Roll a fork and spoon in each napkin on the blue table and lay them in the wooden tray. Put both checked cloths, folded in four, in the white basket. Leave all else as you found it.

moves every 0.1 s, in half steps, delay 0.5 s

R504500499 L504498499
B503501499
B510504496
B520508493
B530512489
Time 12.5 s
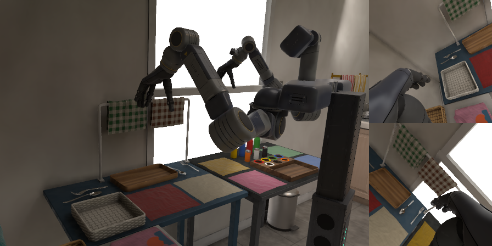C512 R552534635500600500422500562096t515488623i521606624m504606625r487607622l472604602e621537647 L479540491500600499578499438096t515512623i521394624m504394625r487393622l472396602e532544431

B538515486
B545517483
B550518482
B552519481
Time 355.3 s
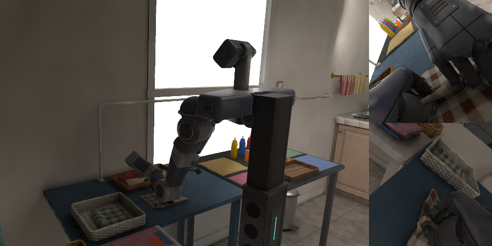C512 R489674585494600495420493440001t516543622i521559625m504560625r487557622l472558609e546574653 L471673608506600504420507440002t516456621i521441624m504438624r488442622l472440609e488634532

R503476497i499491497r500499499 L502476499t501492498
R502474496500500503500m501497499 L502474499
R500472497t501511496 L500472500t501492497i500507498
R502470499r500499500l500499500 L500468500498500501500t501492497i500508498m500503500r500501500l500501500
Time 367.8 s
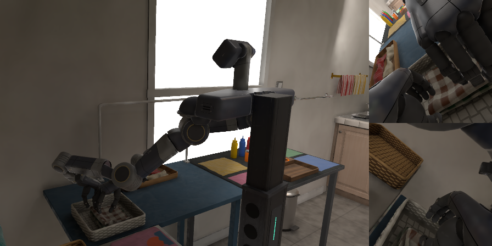C512 R426653524479597485422474443033t515523624i521571625m504571625r487571622l473573609e513582594 L406659547500600500421500439033t515477624i521430625m504429625r487428622l472427609e452609505

R556470540503518495500e514480564 L527468514502486499500e509510480
R562472547502520496500t500495500i500506500m500505500r500506500l500506500e518482566 L537464519502482499500t500506500i500494500m500494500r500495500l501495500e513506469
R563480549502520496500i500504500l500504500 L543466524502478499500e518508465
R565490550502520496500t500494500i500506500m500506500r500506500l500505500 L548470527503474497500t500506500i499494500m500494500r500494500l500494500e523514471
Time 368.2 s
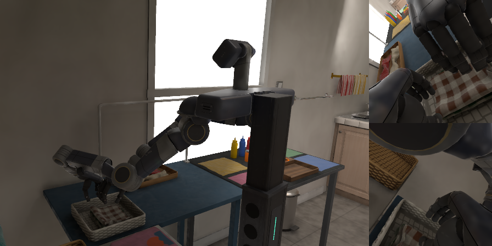C512 R431645529478597487419475447037t515521624i521573625m504573625r487574622l473575609e511564599 L407652548500600500423500436037t515479624i521427625m504427625r487426622l472424610e453609503

R563496552502522496500m500504500l500504500 L550474526503472497500e532526482
R563500554500522497500t500494500i500505500m500506500r500505500l500506500 L552484525503472497500t500506500i500494500m500495500r500494500l500497500e538534492
R563504557500524497500l500504500 L552492525503474497500i500496500l500497500e542536497
R564504559500526497500t501494500i500505500m500506500r500505500l501502500 L552496522503474497500t501506500i500494500m500495500r500495500l501498500e544538500
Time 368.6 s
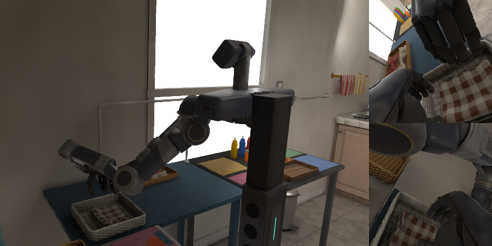C512 R444639539480598491411478460047t515516624i521578625m504578625r487579622l473581609e515558616 L413645551500600500431500428047t515484624i522422625m504422625r487421622l472419610e457612497

R564504562500526497500i500504500m500504500l500502499 L553498521503472497500e550540501
R565506563502526496500t500494500i500506500m500505500r500506500l500505498 L555500520503470497500t500506500i500495500m500494500r500494500l500494498
R565506563502526496500m500504500 L558502520504470499500t500504500
R565506563500526497500t500494500i500506500m500506500r500506500e529504536 L559504519504470499500t500506500i500495500m500494500r500494500l499493497
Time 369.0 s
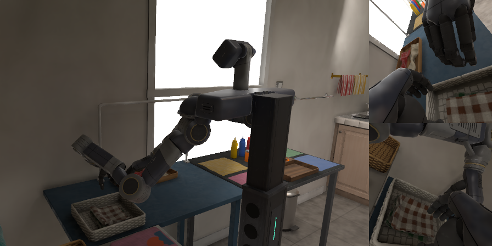C512 R455638549480598495406480473057t514511624i521583625m504583625r487584622l472586609e519558625 L423641557501600502445503416057t514489624i521417625m504417625r487416622l472414610e462617494

R564506562502524499500m500504500e530504533 L558504517504470499500i500496500
R564506562502522499500t500494500i500506500m500505500r500506499l500503499e534506535 L557504515503470500500t500506500i500494500m500494500r500495500l500495498
R562508560502522499500m500504500e534504535 L557506513503472500500
R561508559500520500500t500494500i500505500m500506500r500506500l500505498e538502536 L554506512504472499500t500506500i500494500m500494500r500494499l499493497
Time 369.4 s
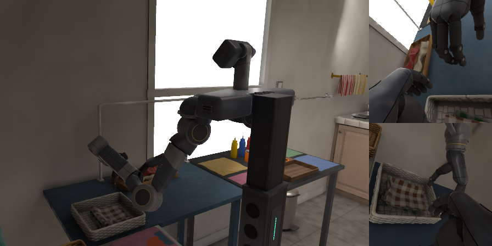C512 R469638563481598498402481492069t515505624i521589626m504589625r487589622l473590609e525560635 L434641561502600505465505407069t515495624i521411625m504412625r487411622l473411609e474626494

R560510554500518500500l500505498e539508535 L553506514504472499500
R557510554502518499500t500495500i500505500m500506500r500505500l500506497e539510532 L550508513503474500500t500505500i500496500m501495500r500494500l500496498
R556512552502518499500e538506531 L547510510503476500500i500497500
R553514549500516500500t500495499i500505499m500505500r500505500l500504498e541504528 L543512508503476500500t500505499i500495499m500494500r500495500l500496498e622480601
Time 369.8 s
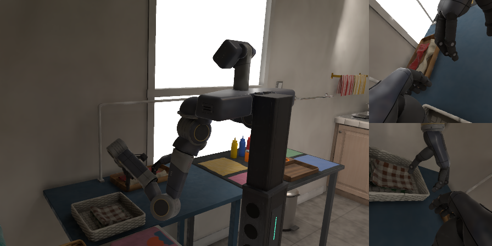C512 R484640579482598502402482513083t515498624i521596626m504595625r487596622l472595607e535561645 L448642566500600509490508401083t515502624i521404625m504404625r487404622l473405607e496637501

R551512546500514500500e542506525 L542516507503478500500i500497499m500496500
R547512544500514500500e543504527 L542518507503480500500
R544514541502512499500 L541520505503480500500
R540512537502510499500 L535520502501480502500
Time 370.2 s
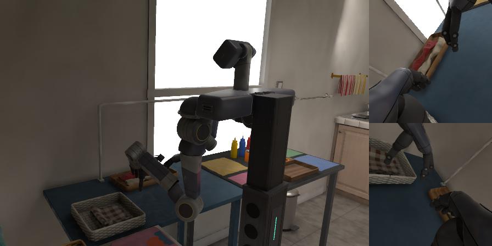C512 R495642590483598504405482525093t515492624i521601625m504601625r487602622l472600605e541563651 L457643568499599511508512401094t515508624i521399625m504399625r487398621l472399604e513640512

R538512534500510500500e537498516 L533520502501482502500e579440530
R535510530500510500500 L530518501503486500500e566444523
R531510529502508499500 L525516502503488500500
R528508524502506499500 L521514501501488502500
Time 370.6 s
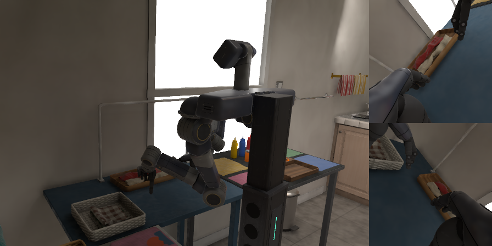C512 R507645602483598506409482537096t515488623i521605624m504606625r487607622l472604602e553564658 L467647571496599514527515405096t515512623i521394624m504394625r487394621l472396603e545629534

R522506518500506500500e551516515 L517512499501490502500e536456515
R515504511e547520513 L514508499500492500500e524464519
R507502505500502500500 L507504499500496500500e510482510
hold
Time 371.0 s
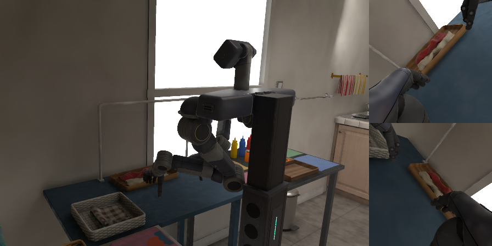C512 R515647608484598507411482543096t515488623i521605624m504606625r487607622l472604602e559564660 L473651571494599515538516409096t515512623i521394624m504394625r487394621l472396602e557620539

hold
hold
hold
hold
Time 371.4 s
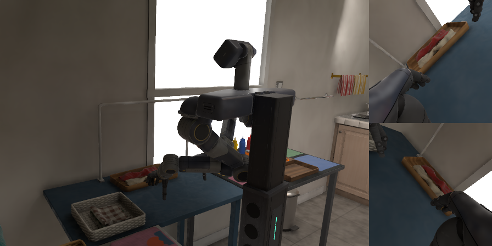C512 R519649613484598508413482546096t515488623i521605624m504606625r487607622l472604602e568567663 L477654572492599515544517412096t515512623i521394624m504394625r487394621l472396602e566610541

R499500498 L500500497
R497502497 L499500496
hold
hold
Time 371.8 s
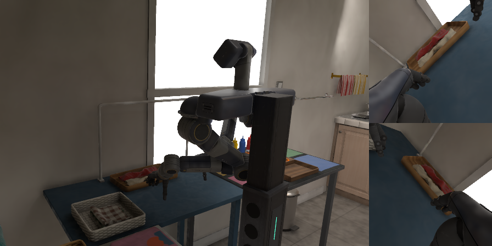C512 R519649613484598508413482546096t515488623i521605624m504606625r487607622l472604602e568567663 L477654572492598515545517412096t515512623i521394624m504394625r487394621l472396602e566610542

hold
hold
hold
hold
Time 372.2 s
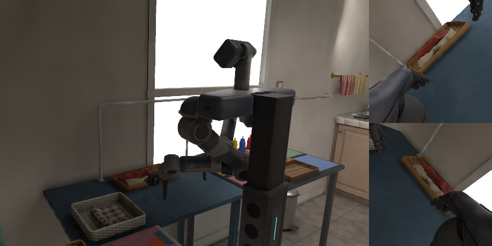C512 R519649613484598508413482546096t515488623i521605624m504606625r487607622l472604602e568567663 L477654572492598515545517412096t515512623i521394624m504394625r487394621l472396602e566610541

hold
hold
hold
hold
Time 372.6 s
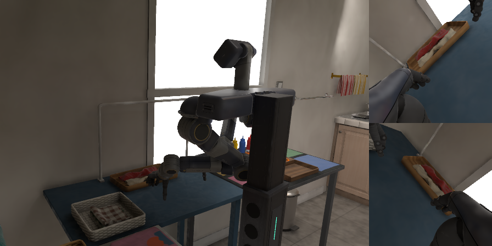C512 R519649613484598508413482546096t515488623i521605624m504606625r487607622l472604602e568567663 L477654572492598515545517412096t515512623i521394624m504394625r487394621l472396602e566610541

hold
hold
hold
hold
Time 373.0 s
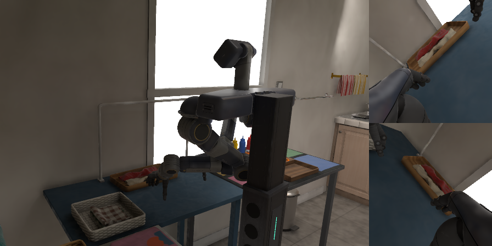C512 R519649613484598508413482546096t515488623i521605624m504606625r487607622l472604602e568567663 L477654572492598515545517412096t515512623i521394624m504394625r487394621l472396602e566610541

hold
hold
hold
hold
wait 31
done
